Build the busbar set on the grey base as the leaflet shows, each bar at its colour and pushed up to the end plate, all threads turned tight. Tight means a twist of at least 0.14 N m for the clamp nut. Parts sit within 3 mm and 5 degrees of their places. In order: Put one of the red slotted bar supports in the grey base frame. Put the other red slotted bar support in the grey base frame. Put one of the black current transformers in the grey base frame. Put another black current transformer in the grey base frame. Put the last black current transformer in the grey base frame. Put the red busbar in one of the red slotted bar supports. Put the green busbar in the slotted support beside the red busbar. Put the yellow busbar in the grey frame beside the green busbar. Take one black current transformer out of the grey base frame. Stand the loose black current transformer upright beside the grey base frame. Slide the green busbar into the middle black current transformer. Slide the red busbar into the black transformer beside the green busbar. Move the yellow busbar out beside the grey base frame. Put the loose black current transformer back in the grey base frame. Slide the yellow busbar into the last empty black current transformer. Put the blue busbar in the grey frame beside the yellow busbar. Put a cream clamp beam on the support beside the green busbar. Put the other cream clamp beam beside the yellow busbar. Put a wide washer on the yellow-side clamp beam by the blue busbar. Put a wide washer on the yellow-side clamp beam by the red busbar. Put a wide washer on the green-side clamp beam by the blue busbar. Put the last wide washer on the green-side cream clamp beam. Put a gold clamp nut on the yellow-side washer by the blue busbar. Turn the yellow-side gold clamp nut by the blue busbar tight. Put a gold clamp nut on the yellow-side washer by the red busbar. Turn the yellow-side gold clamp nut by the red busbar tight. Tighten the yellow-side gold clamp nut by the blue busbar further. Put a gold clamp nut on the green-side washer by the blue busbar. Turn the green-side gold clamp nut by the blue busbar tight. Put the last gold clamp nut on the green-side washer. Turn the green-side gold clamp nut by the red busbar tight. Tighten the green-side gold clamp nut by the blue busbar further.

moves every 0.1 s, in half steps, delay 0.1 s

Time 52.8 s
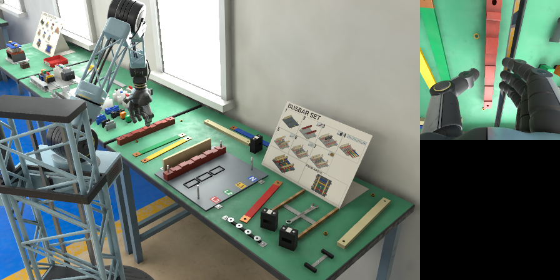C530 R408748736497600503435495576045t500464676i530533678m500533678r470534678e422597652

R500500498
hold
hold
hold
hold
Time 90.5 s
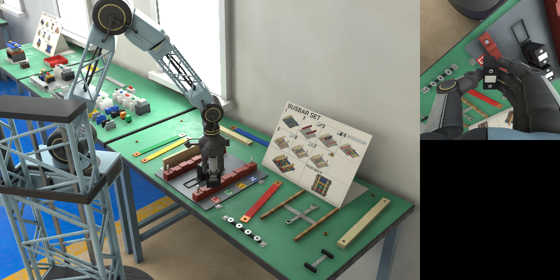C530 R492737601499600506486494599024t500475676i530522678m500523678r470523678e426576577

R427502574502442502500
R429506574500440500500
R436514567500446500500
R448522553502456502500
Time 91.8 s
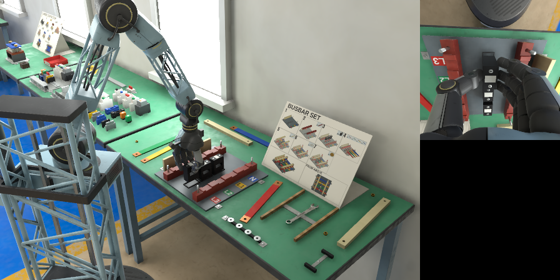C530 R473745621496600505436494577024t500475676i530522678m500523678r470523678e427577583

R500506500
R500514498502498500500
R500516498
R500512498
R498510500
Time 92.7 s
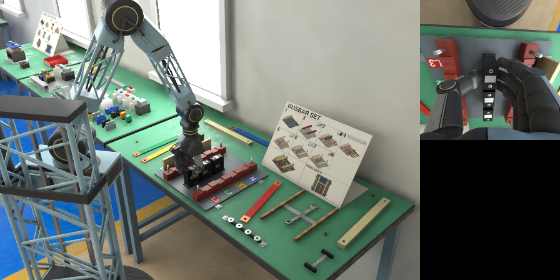C530 R473750621496600506436493576024t500475676i530522678m500523678r470523678e432580583

R500506500
R500504500
hold
hold
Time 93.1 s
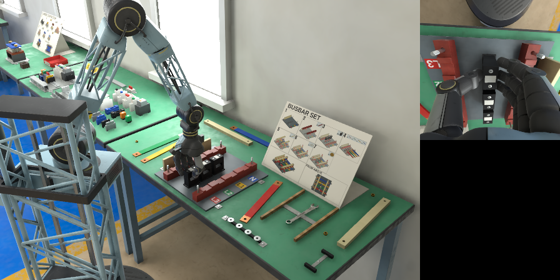C530 R473751621496600506435493576024t500475676i530522678m500523678r470523678e434580584

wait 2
Rt500508498i500495499m500496499r500495499
Rt500500499i500499500m500499500r500499500
Rt500499500i500501500m500501500r500501500
R500496500
Rt500500499i500501500m500501500r500501500
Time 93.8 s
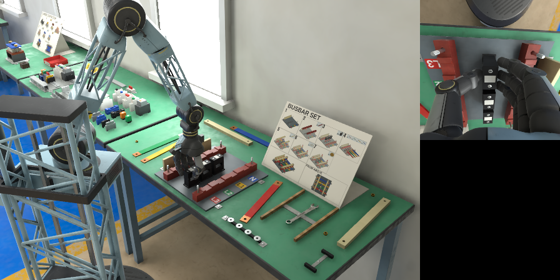C530 R473751621496600506436493576028t500473676i530524678m500524679r470524679e433580583

R498496500t500499500i500501500m500501500r500501500
Rt500496500i500506500m500505500r500505500
Rt500491500i500509500m500508500r500509500
R500500500t500492500i500507500
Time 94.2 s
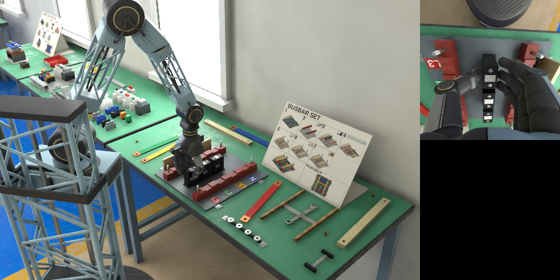C530 R473750621496600506436493576033t500471676i530527679m500527679r470527679e433580583

Rt500496500r500504500
Rr500501499
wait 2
R500502500
hold
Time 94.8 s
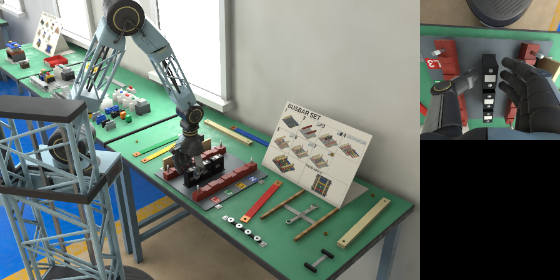C530 R473751621496600506436493576044t500465676i530532679m500533679r470532678e433580583

hold
hold
R500476500
R501454504500502500500t500501500i500499499m500499499r500499500
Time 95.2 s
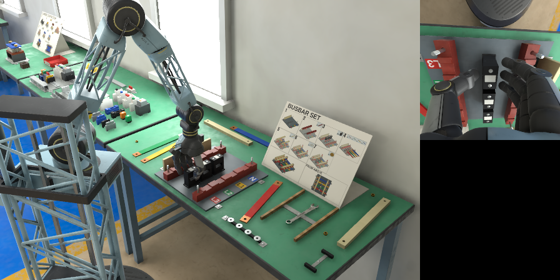C530 R473749621496600506436493576044t500465676i530532679m500533679r470532678e431579583

R503446522500512500500
R508454545498526500500m500499500
R516466575498538500500t500501500
R516478595500544500500
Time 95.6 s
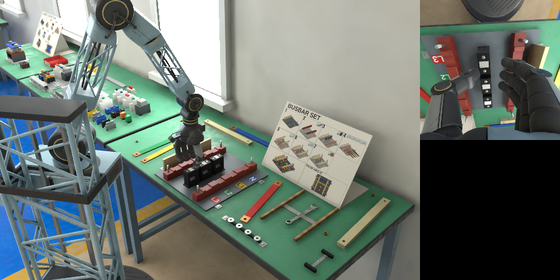C530 R474740628497600505446494584042t500466676i530531678m500532678r470532678e424576585

R522486604500540500500
R524492606500532500500
R526496606500526500500
R528500603500520500500
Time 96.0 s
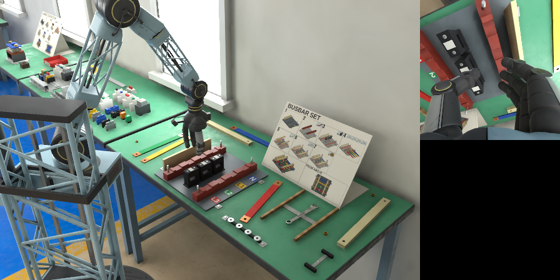C530 R479737650498600506471494596042t500466676i530531678m500531678r470532678e426577596

R530502603500518500500e535528550
R534504603502518498500
R534506603502518498500
R533508601500522500500
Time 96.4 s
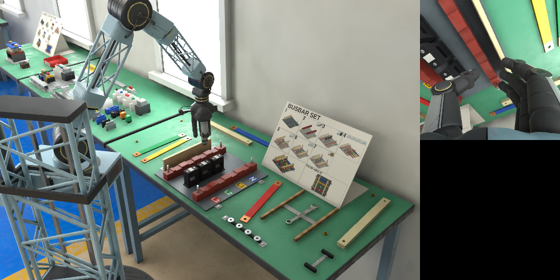C530 R486738672499600506485494599042t500466676i530531678m500531678r470532678e433583608

R535512600500528500500
R535512600500532498500
R536512602502538498500
R536512602502544498500
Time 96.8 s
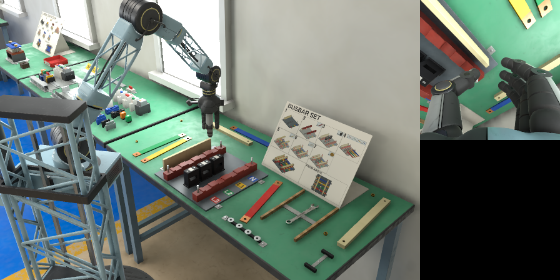C530 R494740694500600505507495600042t500466676i530531678m500531678r470532678e439592623

R537514600500550498500
R535516600500554498500
R533516601500558498500
R533516599500558498500
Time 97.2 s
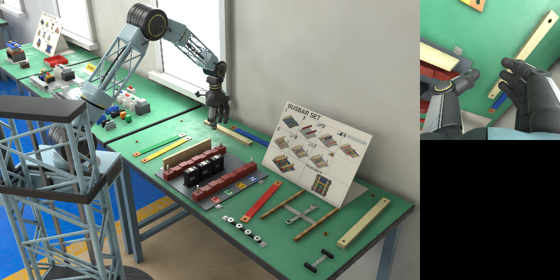C530 R502743716502600504544496590042t500466676i530531678m500531678r470532678e441602641

R529518595500554500500
R523522584502546498500
R517528556502530498500
R508530529502514498500
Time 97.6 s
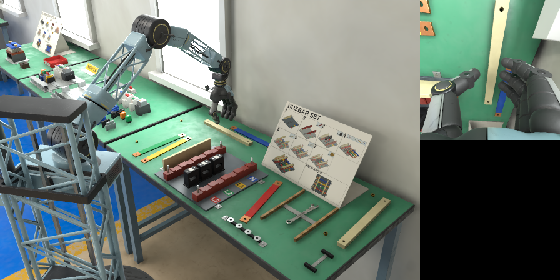C530 R508747735503600502574496567042t500466676i530531678m500531678r470532678e441616658

R505520507
R500508500
hold
R500500498500500500500
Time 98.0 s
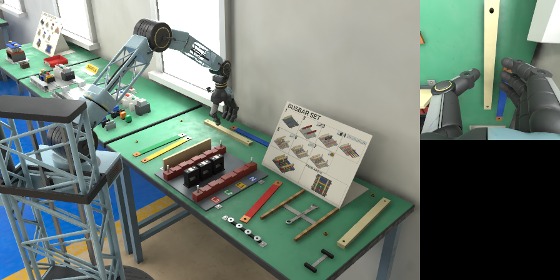C530 R509751737504600503576495565042t500466676i530531678m500531678r470532678e442620661

hold
hold
hold
R500516500
R500532500
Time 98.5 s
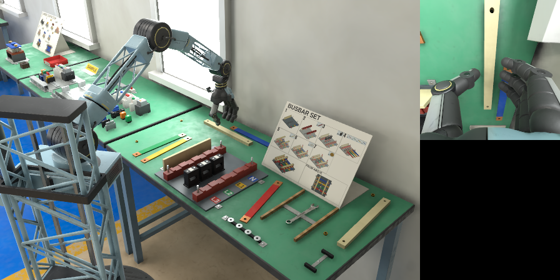C530 R509751737504600503576495565042t500466676i530531678m500531678r470532678e442620661

R500542500
R500540500500500502500t500502500i500499500m500498500r500499500
R500536500t500505500i500496500m500494500r500495500
R500530500t500509500i500492500m500491500r500492500
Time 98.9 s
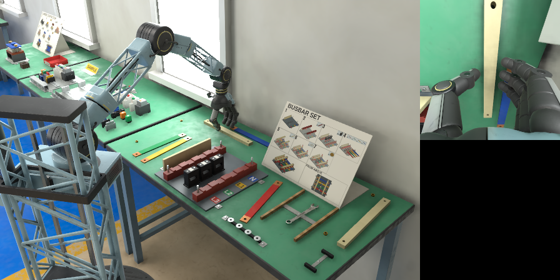C530 R509761737502600502576497565038t500468676i530530678m500529678r470530678e444626664

R500516500t500511500i500490500m500489500r500490500
Rt500505500i500490500m500494500r500491500
Rt500500499i500496500m500500499r500501500
Rt500510497i500498499m500495498r500497499
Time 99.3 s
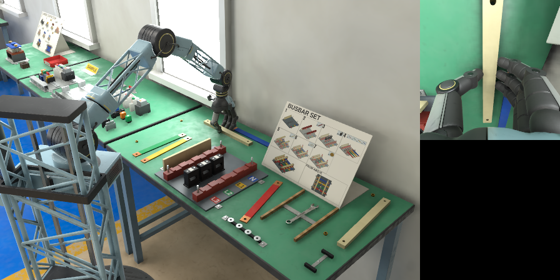C530 R509763737503600503576496565026t500473677i530522678m500523679r470523678e445627664

Rt500520492i500494497m500490496r500493497
Rt500527489i500490496m500486496r500488496
Ri500489496r500488496
Rt500524490m500486495r500488496
Ri500488496
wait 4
R498482500
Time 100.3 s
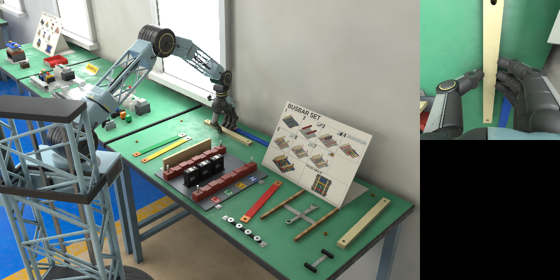C530 R509763737503600503576496564024t500475675i530523678m500523678r470523678e445627664

R494468501500502500500
R482468502500512500500
R467480506500520500500
R451492510500528500500e469478510
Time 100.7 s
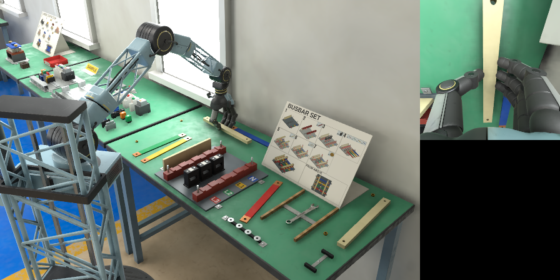C530 R506758737503600503580496560024t500475675i530523678m500523678r470523678e441623664

R447498509498530500500
R460510505498524500500
R474520503500514500500
R490516501500506500500
